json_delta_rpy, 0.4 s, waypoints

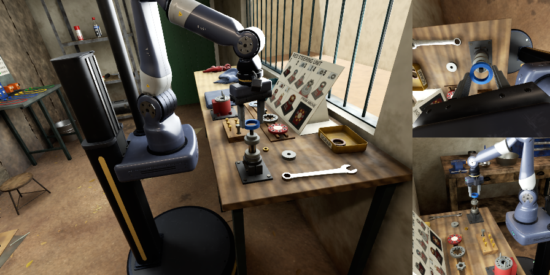R 356 -172 193, 0 0 -100, -98 -20 0, 50. Base. Camera 194 -766 491, 3 87 -48, 99 -10 -12

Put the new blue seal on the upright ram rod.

{"arm": {"position": {"x": 0.5, "y": -0.8, "z": -24.4}, "rotation": {"roll": 0.0, "pitch": 0.1, "yaw": 0.0}, "grip": 0.35}, "base": {"forward": 0.1, "left": -0.1, "turn_left": 0.0}}
